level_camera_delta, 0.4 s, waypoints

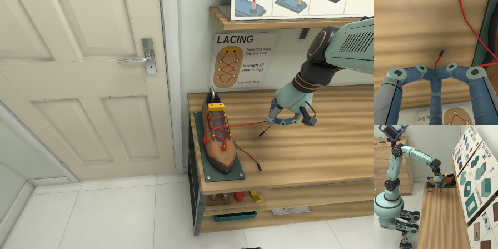R 288 386 391, -10 99 13, -86 -15 48, 0, tips 0 -5 134, 7 4 135, -7 4 134. Base. Head -5 46. Camera 1305, 0 72 70, 100 0 0

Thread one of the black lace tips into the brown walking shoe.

R558508509503502490500t500506495i491495493m508495493 B500500500 E499500
